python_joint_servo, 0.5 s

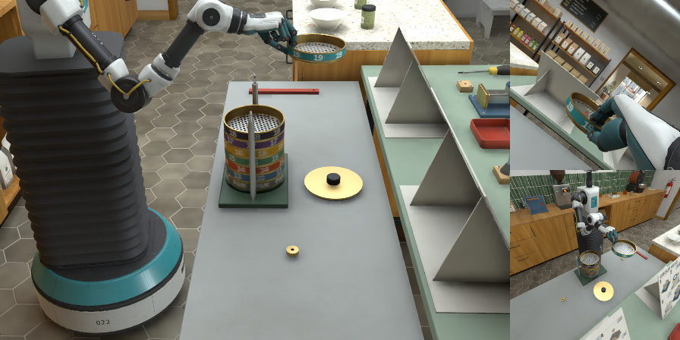R joints 35 20 108 17 -68 6, 635 -323 323, 56 0 -83, 83 0 56, 0, tips 14 38 124, 23 54 125, 6 53 125, -10 43 56, -22 42 51. Torso joints 328. Base. Camera 410 -1776 878, 8 84 -54, 99 -10 -2
arm.servo_j([0.616, 0.353, 1.878, 0.294, -1.187, 0.111])
arm.gripper.move(0.000)
arm.move_thumb(0.014, 0.038, 0.124)
arm.move_index(0.023, 0.054, 0.125)
arm.move_middle(0.006, 0.053, 0.125)
arm.move_ring(-0.010, 0.043, 0.056)
arm.move_little(-0.022, 0.042, 0.051)
torso.move(0.328)
base.move(0.000, 0.000, 0.000)

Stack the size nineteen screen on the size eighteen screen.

arm.servo_j([0.610, 0.352, 1.895, 0.288, -1.190, 0.115])
arm.move_thumb(0.017, 0.057, 0.117)
arm.move_index(0.021, 0.046, 0.121)
arm.move_middle(0.005, 0.043, 0.119)
arm.move_ring(-0.011, 0.043, 0.056)
base.move(-0.014, 0.018, -0.089)
